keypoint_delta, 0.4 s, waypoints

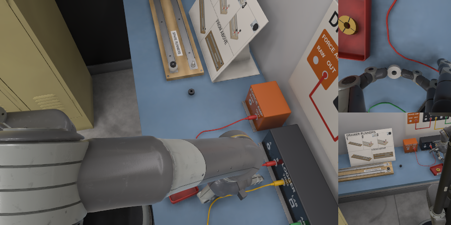R 124 797 209, 3 100 1, 88 -3 48, 31, tips 0 -29 158, 30 112 167, 0 25 160, -30 112 167. Camera 820, -4 86 51, 100 5 0

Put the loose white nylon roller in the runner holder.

R500478500513499506487500492t500501500i500499501m500497499r500500500
